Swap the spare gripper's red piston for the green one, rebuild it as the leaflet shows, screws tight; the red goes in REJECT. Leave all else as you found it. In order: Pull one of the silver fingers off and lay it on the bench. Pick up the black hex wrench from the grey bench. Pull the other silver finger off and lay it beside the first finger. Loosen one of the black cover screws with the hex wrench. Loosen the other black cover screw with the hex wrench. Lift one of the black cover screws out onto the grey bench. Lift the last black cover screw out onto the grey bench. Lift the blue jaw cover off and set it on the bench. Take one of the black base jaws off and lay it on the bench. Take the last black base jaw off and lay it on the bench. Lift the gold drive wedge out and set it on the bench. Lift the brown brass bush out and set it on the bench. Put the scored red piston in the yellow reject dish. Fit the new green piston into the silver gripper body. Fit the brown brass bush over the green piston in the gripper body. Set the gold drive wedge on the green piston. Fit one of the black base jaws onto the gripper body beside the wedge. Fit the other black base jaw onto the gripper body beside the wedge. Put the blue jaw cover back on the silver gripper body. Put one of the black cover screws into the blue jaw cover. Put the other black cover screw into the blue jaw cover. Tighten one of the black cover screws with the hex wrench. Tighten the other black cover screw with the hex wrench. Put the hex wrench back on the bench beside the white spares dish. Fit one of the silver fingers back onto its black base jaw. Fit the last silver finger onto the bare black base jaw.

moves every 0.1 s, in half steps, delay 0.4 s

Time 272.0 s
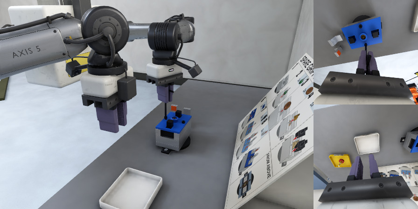C523 R477552346500600500540500592019e399522325 L504561402501600500423500436005e524518482

L499500497498382499500e500496500
L501502498500384500500
L501500498500384500500e498488499
L501502498500382500500
L500498500500382500500
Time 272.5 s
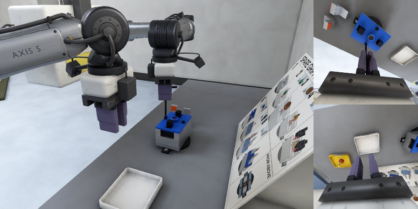C523 R477552346500600500540500592019e399522325 L504560402500600500517500401005e523517481

L503500499500382500500
L503500499500382500500e501494503
L503500499500382500500
L502500501498384499500e501490503
L502502501498384499500
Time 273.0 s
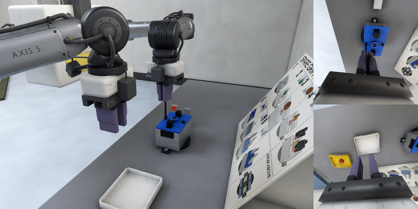C523 R477552346500600500540500592019e399522325 L504560402500600500593500464005e523516481

L502498501500384500500e499486502
L502498501499384502500
L501500503500382500500
L501502503500382500500
L499502502500390500500e499488502
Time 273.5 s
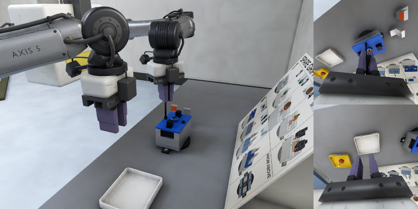C523 R477552346500600500540500592019e399521325 L505561402501600500584500555005e523514481

L500506500498428499500
L500512500
L500512500500506500500
L500506500500522500500
L500504500500520500500
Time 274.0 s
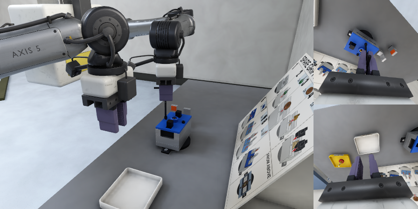C523 R477552346500600500540500592019e399522325 L505561402500600500496500600005e523512482

hold
hold
L500504500500546500500
L499504497500592500500
L499504497500616500500
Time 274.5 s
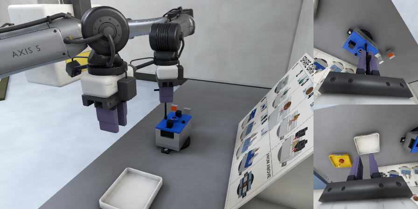C523 R477552346500600500540500592019e399522325 L505562402501600500493500600005e523512482

L499504497500618500500e499504497
L498504499500618500500
L498504499500618500500
L498504499500618500500
L498504499500618500500
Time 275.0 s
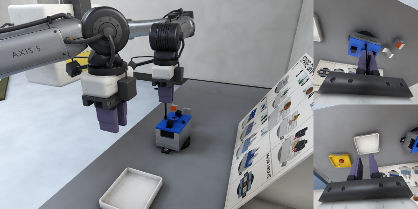C523 R477552346500600500540500592019e399522325 L505562402500600500543500590005e523514481

L498504499500618500500e499504497
L498504499500618500500
L497504501500618500500
L497504501500616500500
L497504501500618500500e500502500
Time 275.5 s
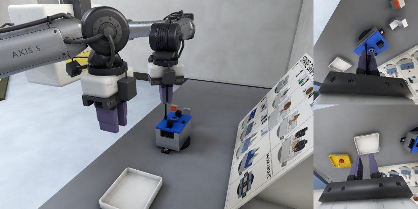C523 R477552346500600500540500592019e399522325 L504562402500600500600500498005e523516481

L497504501500618500500
L497504501500618500500
L499504502500618500500
L499504502500618500500e502504504
L499504502500618500500
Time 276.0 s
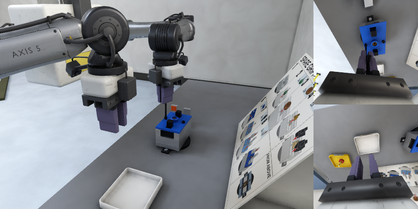C523 R477552346500600500540500592019e399522325 L504562402500600500559500419005e523517481

L499504502500618500500
L501502503502610501500
L500496500501566503500
L500488500499512502500
L498488499500452500500e498484499
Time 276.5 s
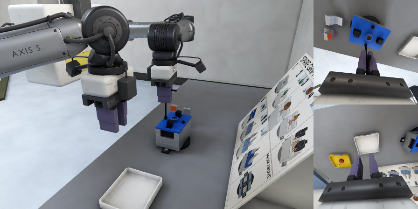C523 R477552346500600500540500592019e399521325 L504562402501600500451500413005e524518482

L498494499500408500500e498484499
L499498497500386500500
L499498497500382500500
L499500497500384500500
L501502498500384500500e498492499
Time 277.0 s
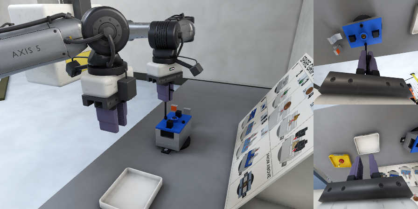C523 R477552346500600500540500592019e399522325 L504561402500600500438500422005e523517482

L500500500500384500500
L500498500500384500500
L501500498500382500500
L502500497498382499500e500494500
L503500499498384499500
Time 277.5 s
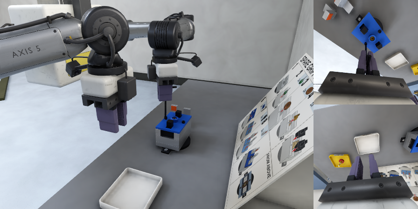C523 R477552346500600500540500592019e399522325 L504561402500600500536500407005e523516481

L503500499500384500500e499486502
L502502501500384500500
L502498501500384500500
L502500501499382502500
L502502501499382502500e501492503
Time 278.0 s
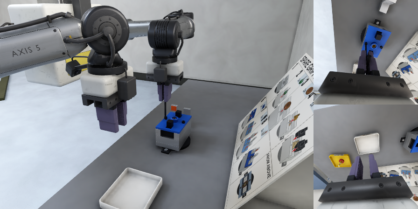C523 R477552346500600500540500592019e399521325 L504560401501600500597499475005e523515481

L502500501500384500500
L502500501500382500500
L501500503500382500500e499486502
L501502503500390500500
L499506502500428500500
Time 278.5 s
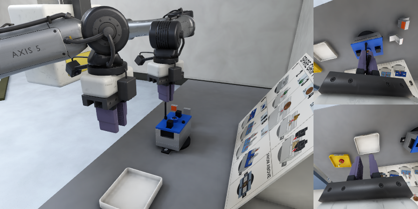C523 R477552346500600500540500592019e399521325 L505561402500600500563500578005e523512481

L500512500
L500510500500506500500
L500506500500522500500
L500504500500518500500
hold
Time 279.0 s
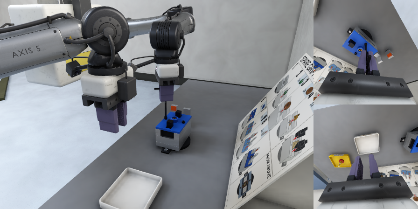C523 R477552346500600500540500592019e399522325 L505562402500600500483500599005e523511482

hold
L498504499500548500500
L498504499500594500500
L499504497500616500500e499506497
L498504499500618500500
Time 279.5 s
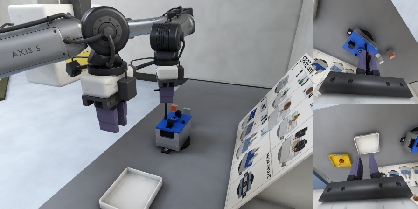C523 R477552346500600500540500592019e399522325 L505562402500600500493500600005e523511482

L498504499500618500500
L498504499500618500500
L498504499500618500500e499506497
L498504499500616500500
L498504499500616500500
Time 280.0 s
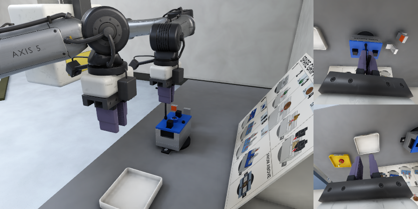C523 R477552346500600500540500592019e399521325 L505562402500600500561500579005e523513481

L497504501500618500500
L497504501500618500500e502508501
L497504501500618500500
L497504501500618500500
L497504501500616500500e500502500
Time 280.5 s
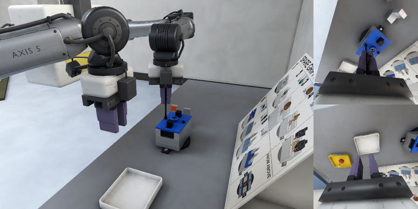C523 R477552346500600500540500592019e399522325 L504562402500600500598500478005e523516481

L499504502500616500500
L499504502500616500500
L499504502500618500500
L499504502500618500500e502506504
L499504502502616501500
